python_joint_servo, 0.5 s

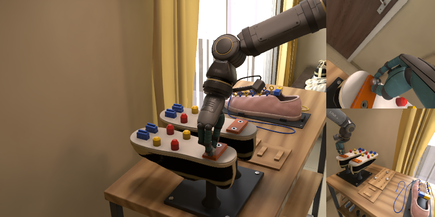R joints -11 27 7 89 38 57 -89, 481 227 180, 0 -1 -100, 8 100 -1, 6, tips 11 26 104, 18 52 105, 6 37 54. Torso joints 582. Base. Camera 169 875 612, 50 -76 -42, -85 -53 -6
arm.servo_j([-0.188, 0.469, 0.114, 1.550, 0.664, 0.991, -1.545])
arm.gripper.move(0.006)
arm.move_thumb(0.011, 0.026, 0.104)
arm.move_index(0.018, 0.052, 0.105)
arm.move_middle(0.006, 0.037, 0.054)
torso.move(0.582)
base.move(0.000, 0.000, 0.000)

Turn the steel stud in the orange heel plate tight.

arm.servo_j([-0.392, 0.253, -0.021, 1.856, 0.556, 0.499, -0.845])
arm.gripper.move(0.000)
arm.move_thumb(0.017, 0.045, 0.096)
arm.move_index(0.016, 0.034, 0.098)
arm.move_middle(0.006, 0.038, 0.053)
